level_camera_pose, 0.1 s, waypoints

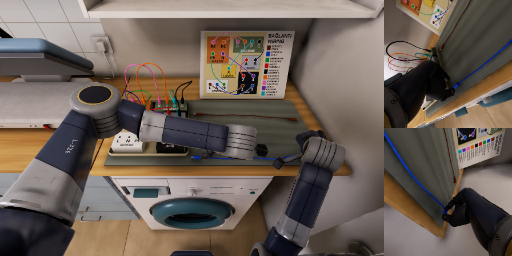R 413 508 334, 61 79 0, 0 0 100, 1, tips 14 35 125, 16 57 126, 6 44 64, -9 41 58, -21 40 52. L 35 492 334, -37 93 -1, 1 -1 -100, 12, tips 15 -28 124, 15 -66 125, 6 -44 74, -10 -40 66, -21 -39 59. Base. Head 0 48. Camera 1450, 0 75 67, 100 0 0
R603627333561579500500500600001t500500500i500500500m500500500r500500500l500500500 L509623333463593499501499400012t500500500i500500500m500500500r500500500l500500500 B500500500 E500500

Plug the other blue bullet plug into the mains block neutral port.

R601623333539592500500500600000t502515496i503485494m500501499r499503498l500502499 L509623334462593500501500400012m500500499l500500499 E499499
